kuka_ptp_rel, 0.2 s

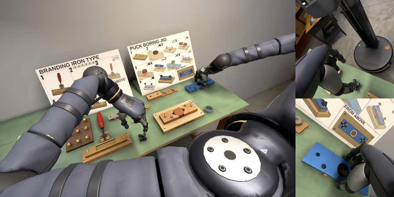R joints 81 57 -103 111 40 -59 77, 548 -250 901, 0 1 -100, 100 -8 0, 32, tips 15 14 124, 16 79 125, 6 44 70, -10 40 62, -21 39 56. L joints 82 68 -80 113 125 -93 -88, 361 261 1034, 0 0 -100, 70 71 0, 37, tips 15 -11 124, 15 -82 125, 7 -44 74, -10 -40 66, -22 -39 59. Torso joints 726. Base. Camera 45 340 1454, 68 -30 -67, -48 -88 -9

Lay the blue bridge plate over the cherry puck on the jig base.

R: PTP_REL {A1 0.75, A2 0.51, A3 0.39, A4 0.82, A5 0.90, A6 -0.73, A7 -0.56}
R: GRIP(17.3)
R: SET_middle({middle_x 0.0, middle_y 0.0, middle_z -1.6})
R: SET_ring({ring_x 0.1, ring_y -0.1, ring_z -1.4})
L: PTP_REL {A1 0.00, A2 0.06, A3 0.01, A4 0.09, A5 0.00, A6 0.02, A7 0.01}
L: GRIP(36.8)
